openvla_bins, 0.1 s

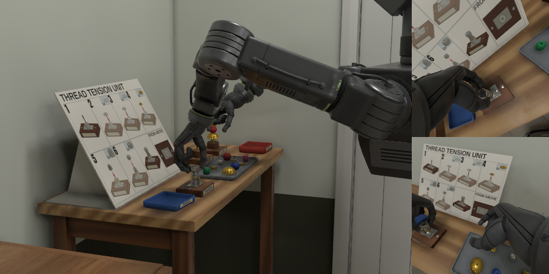R 31 -25 1664, -19 91 -36, -94 -6 35, 20, tips 13 17 104, 12 62 105, 5 37 62, -8 34 56, -18 33 50. L -27 74 1511, 26 96 11, 93 -22 -31, 25, tips 13 -21 104, 20 -58 106, 5 -58 105, -8 -33 55, -18 -33 49. Base. Camera 409, 0 -98 -18

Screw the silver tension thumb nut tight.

128 128 128 128 128 128 61 128 128 128 128 128 128 128 128 128 128 128 128 128 128 128 128 128 128 128 83 120 79 128 128 128 128 128 128 128 128 128 128 128 128 128 128 128 128 128 128
